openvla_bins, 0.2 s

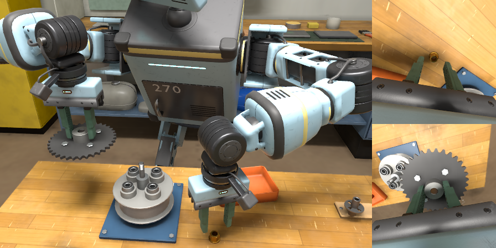R -230 18 686, 1 87 49, -100 -3 7, 38. L 63 209 665, 0 86 50, -96 15 -25, 42. Base. Camera 1344, 0 -87 -49

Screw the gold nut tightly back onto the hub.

166 132 122 128 128 128 65 128 128 128 128 128 128 98 128 128 128
